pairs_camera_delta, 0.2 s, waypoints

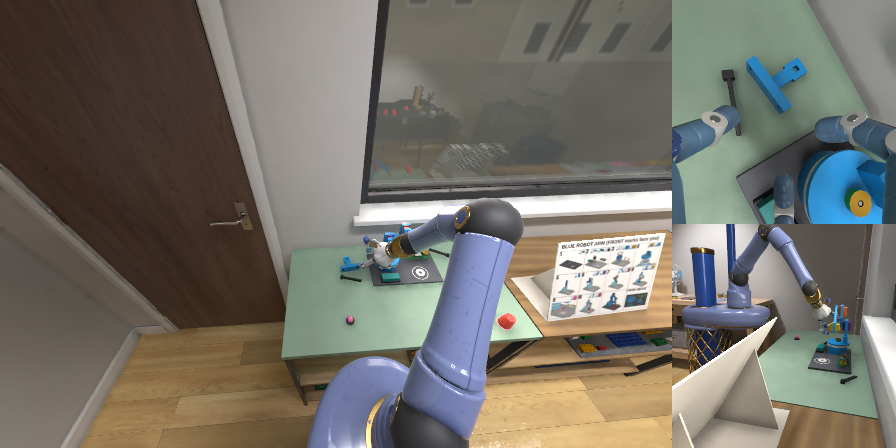R 134 147 912, -41 35 84, 76 -37 53, 64, tips 0 -48 147, 31 17 138, -32 18 139. Base. Camera 1621, 0 -75 -66

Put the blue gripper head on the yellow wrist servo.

position x=-39 y=-3 z=+24 rotation rx=-10.5 ry=+5.9 rz=-8.1 grip=-11 thumb thumb_x=+0 thumb_y=+12 thumb_z=-8 index index_x=-3 index_y=-1 index_z=-5 middle middle_x=+4 middle_y=-2 middle_z=-6 | base forward=+0 left=+0 turn_left=+0.0
